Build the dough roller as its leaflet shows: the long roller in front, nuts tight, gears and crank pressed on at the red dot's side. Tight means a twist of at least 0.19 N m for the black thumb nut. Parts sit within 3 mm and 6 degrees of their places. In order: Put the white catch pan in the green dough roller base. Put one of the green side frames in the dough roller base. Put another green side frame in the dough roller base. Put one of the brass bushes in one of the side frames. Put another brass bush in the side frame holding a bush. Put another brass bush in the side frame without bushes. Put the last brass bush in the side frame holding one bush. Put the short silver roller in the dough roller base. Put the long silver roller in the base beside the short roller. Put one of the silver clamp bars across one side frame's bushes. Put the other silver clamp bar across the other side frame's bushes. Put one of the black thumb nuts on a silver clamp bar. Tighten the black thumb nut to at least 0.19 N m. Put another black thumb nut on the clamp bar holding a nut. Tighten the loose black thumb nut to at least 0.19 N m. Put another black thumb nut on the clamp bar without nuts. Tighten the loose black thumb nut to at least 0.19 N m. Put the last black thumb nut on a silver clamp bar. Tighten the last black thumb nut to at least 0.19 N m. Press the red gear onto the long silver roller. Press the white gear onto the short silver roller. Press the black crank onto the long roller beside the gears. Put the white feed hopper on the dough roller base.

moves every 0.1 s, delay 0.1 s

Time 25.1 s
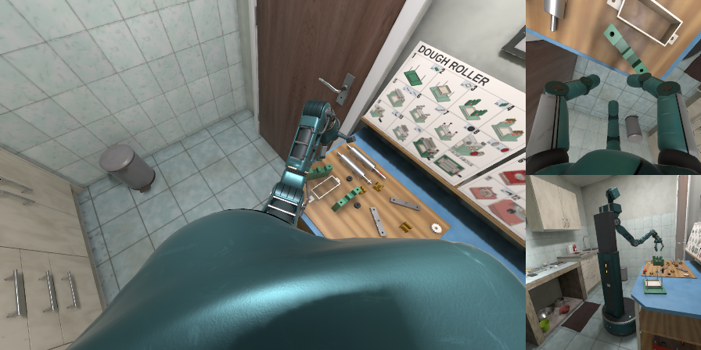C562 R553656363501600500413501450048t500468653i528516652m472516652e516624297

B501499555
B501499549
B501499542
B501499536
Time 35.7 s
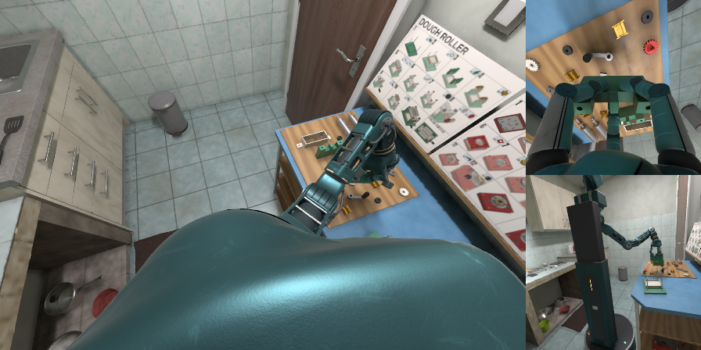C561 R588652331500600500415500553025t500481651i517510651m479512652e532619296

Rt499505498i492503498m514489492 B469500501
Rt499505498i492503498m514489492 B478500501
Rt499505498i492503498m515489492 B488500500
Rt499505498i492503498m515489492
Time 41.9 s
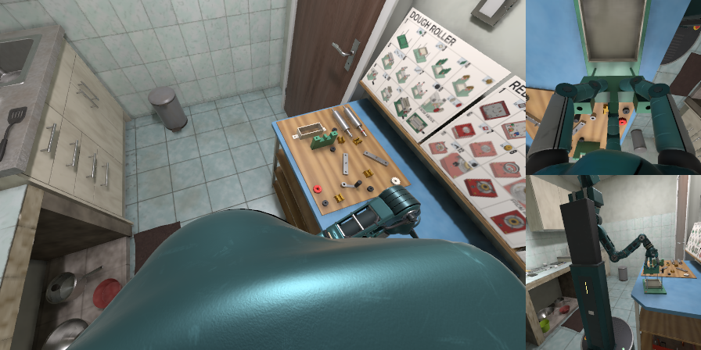C562 R593665288498600500400498503025t500481651i517510651m479512652e526637262

R499530500t499505498i492503498m514488492
R499521500t499505498i492503498m514488492
R500514500t499505498i492503498m514488492
R500508500t499505498i492503498m514488492
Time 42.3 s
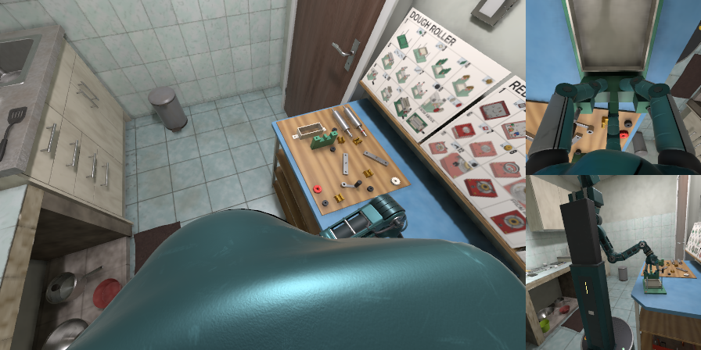C562 R593677288498600500400498503025t500481651i517510651m479512652e521639260

R500503500t499505498i492503498m514488492
Rt499505498i492503498m514488492
Rt499505498i492503498m514489492
Rt499505498i492503498m514488492
R500501500t499504498i495501498m511491494
Rt500501499i498501499m504497498
Rt500499500i501500500m499500500
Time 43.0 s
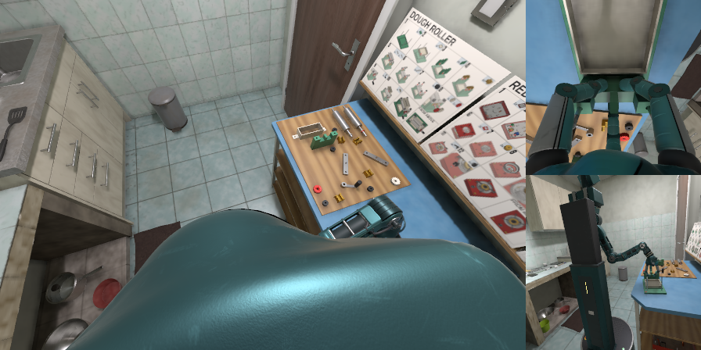C562 R593678288498600501400498503025t500481651i517510651m479512652e521639260

Rt500498500i501501500
R499500500t500498500i502501500m499501500
Rt500497500i503502500m499501500
Rt500492501i506504501m495503500
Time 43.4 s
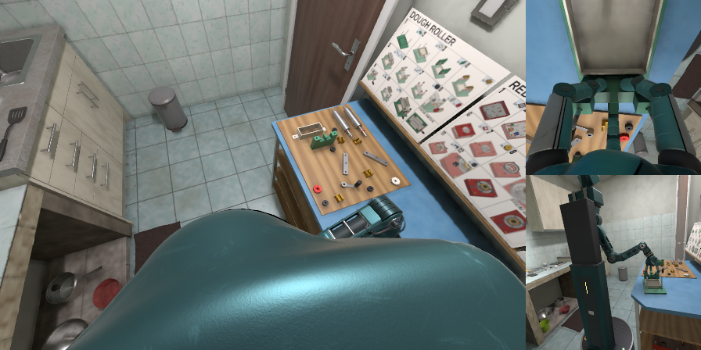C562 R593678288498600501400498503030t500479651i518511651m477513652e520639260

Rt500489501i509505501m494503500
R500500500t500492501i507504501m496502500
Ri504502501m499500500
R500499500
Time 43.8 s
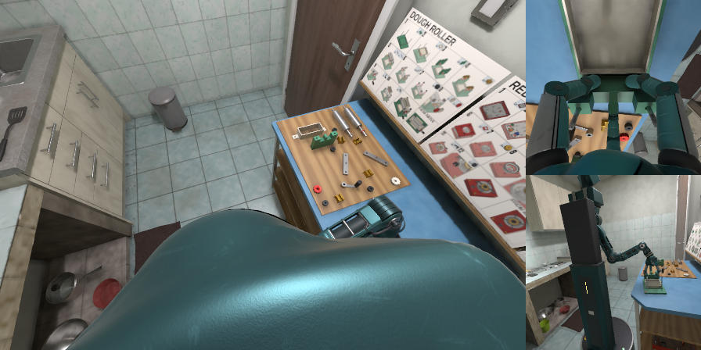C562 R593678288498600501400498503046t500469652i527515652m472516652e520640260

R500494500
R500488500
R500478500
R500470500t500499500i501500500
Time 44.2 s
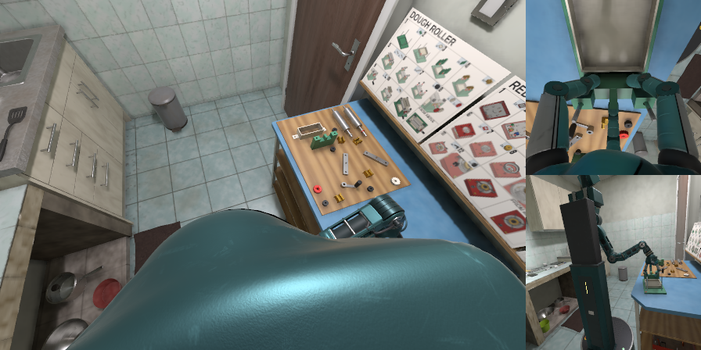C562 R593675288498600501400498503047t500468652i527516652m472516652e521639260

R501469500
R500474500
R500476500
R500477500
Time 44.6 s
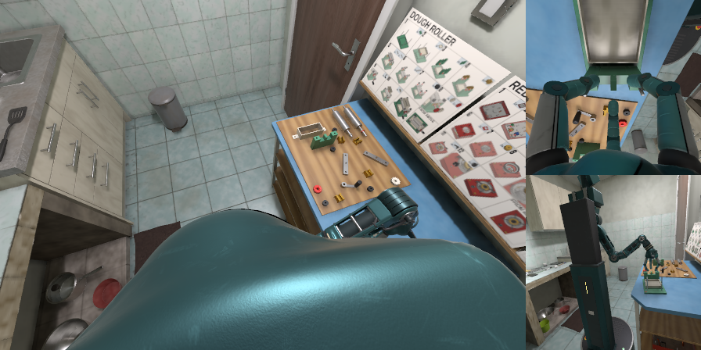C562 R593664288499600501400499503048t500468652i528516652m472516652e525638262

R500480500
R500484500
R500491500
R500496500
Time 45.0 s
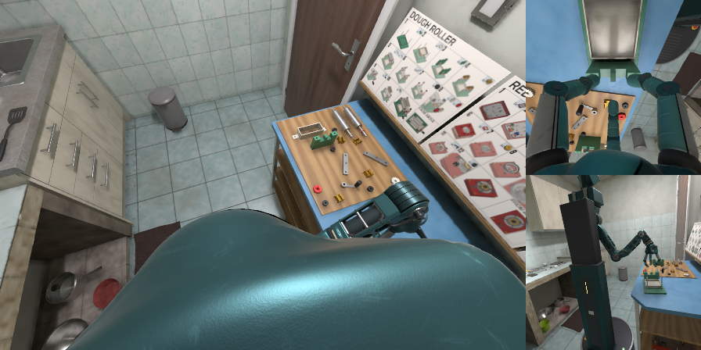C562 R593656288499600501400499503048t500468652i528516652m472516652e528636264

hold
hold
hold
B504500500
B510500499
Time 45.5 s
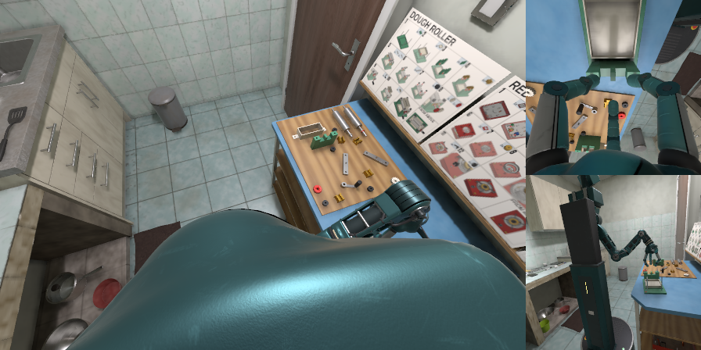C562 R593655288498600501400498503048t500468652i528516652m472516652e529635264

B518500499
B526500499
B533500499
B540500498
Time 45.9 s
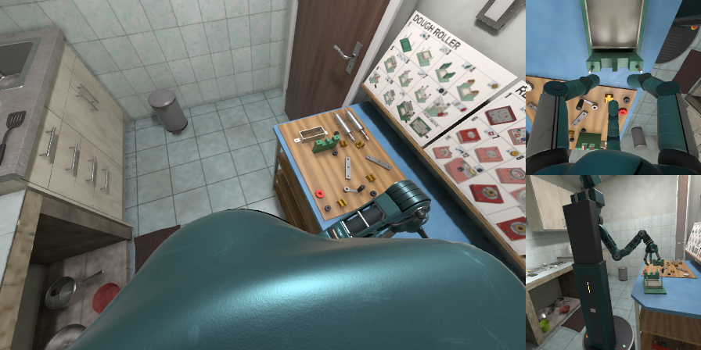C561 R593655289498600501400498503048t500468652i528516652m472516652e529635263

B546500497
B553500497
B558500496
B563500496
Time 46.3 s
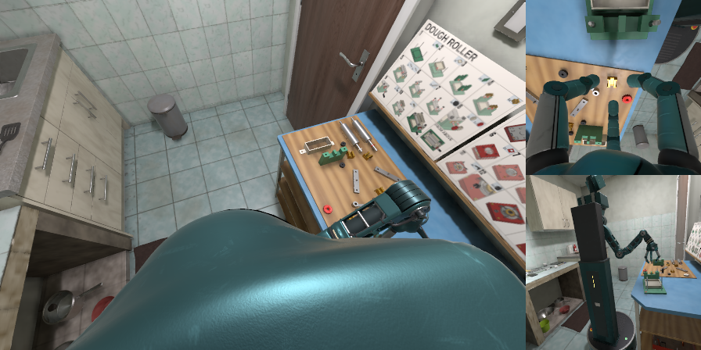C561 R593655289498600501400498503048t500468652i528516652m472516652e529636262

B567500496
B571500496
B573500496
B575500496
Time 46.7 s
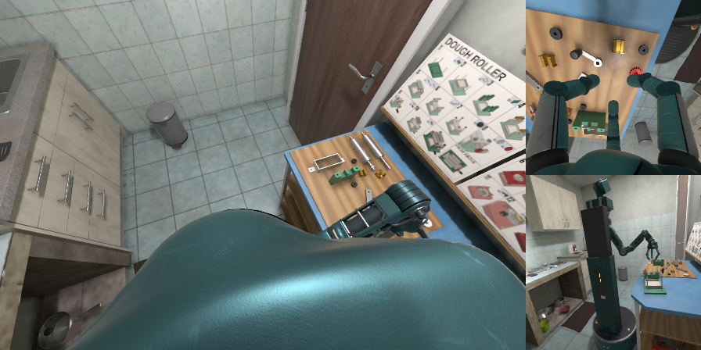C562 R593655288498600501400498503048t500468652i528516652m472516652e530635260

B576499496
B576499495
B576500496
B574500498
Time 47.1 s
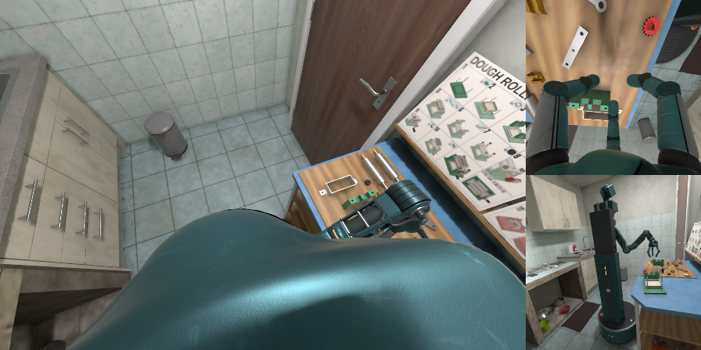C562 R593655288498600501400498503048t500468652i528516652m472516652e530635260

B573500497
B570500496
B566500496
B561500496
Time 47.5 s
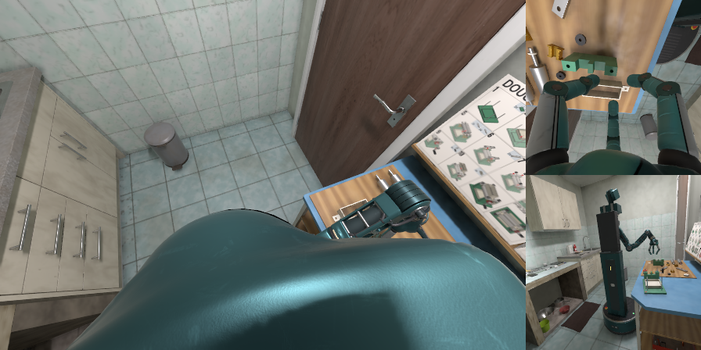C562 R593655288498600501400498503048t500468652i528516652m472516652e530635260

B557500497
B552500497
B546500497
B538500498
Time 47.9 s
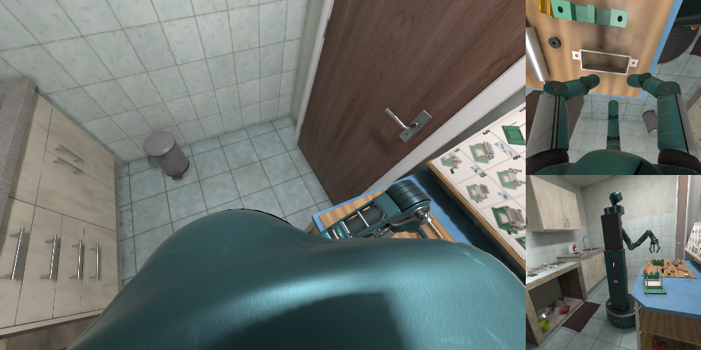C562 R593655288498600500400498503048t500468652i528516652m472516652e530635261

B532500498
B524500499
B517500499
B509500500
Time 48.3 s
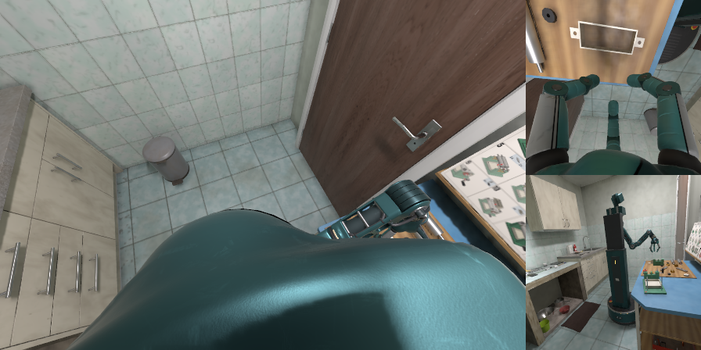C562 R593655288498600500400498503048t500468652i528516652m472516652e529635262

hold
hold
hold
hold
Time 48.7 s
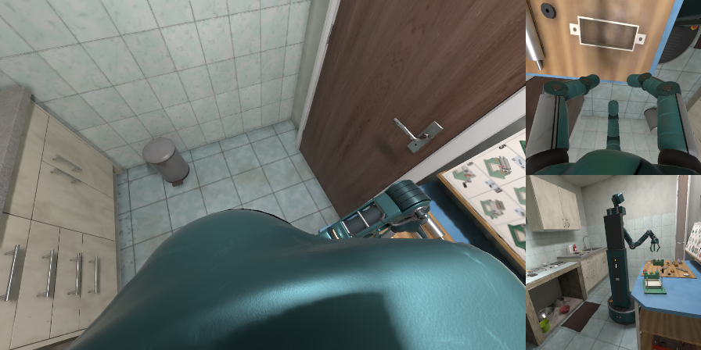C561 R593655289498600501400498503048t500468652i528516652m472516652e529635264

hold
R502501498500503500500
R505501493500507500500
R509502488500512500500
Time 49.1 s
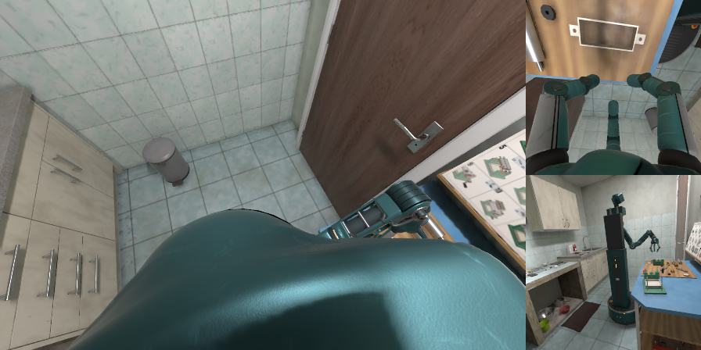C562 R594656288498600501400498506048t500468652i528516652m472516652e529635263

R511503485500515500500
R512503485499516500500
R512503485499516499500
R512503485500516499500
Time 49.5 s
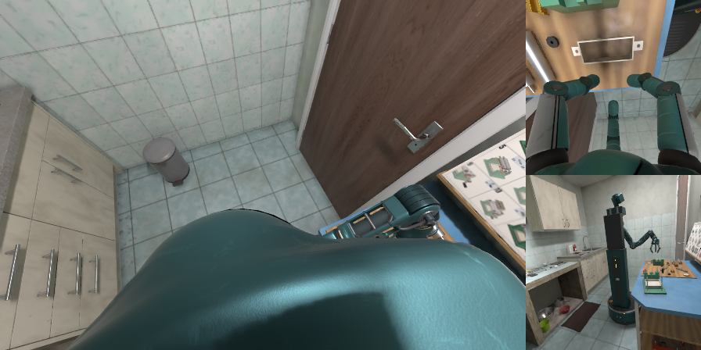C562 R598657282498600501404498527048t500468652i528516652m472516652e531634263

R511503485500516500500
R512503484499516500500
R512503485499516500500
R512503485499516499500
